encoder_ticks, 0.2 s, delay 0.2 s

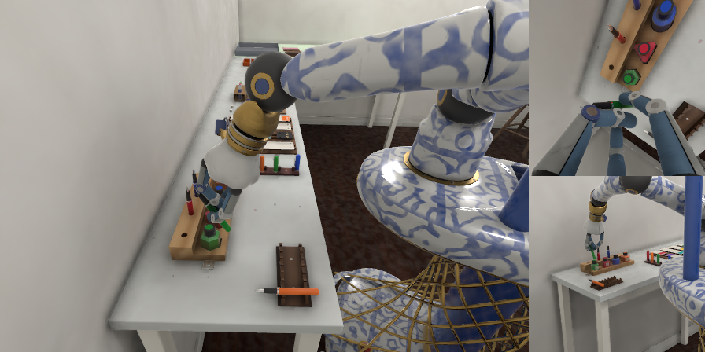R joints -103 63 -80 105 73 51 161, 440 385 135, 39 12 -91, -86 -30 -41, 15, tips 0 20 121, 12 5 147, -12 6 147. Torso joints 528. Base. Camera 193 695 471, 35 -75 -56, -90 -43 2
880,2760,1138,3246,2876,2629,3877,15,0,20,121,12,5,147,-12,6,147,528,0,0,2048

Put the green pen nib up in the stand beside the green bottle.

859,2794,1172,3321,3127,2401,3698,1,0,20,122,7,5,145,-6,5,145,529,0,0,2048
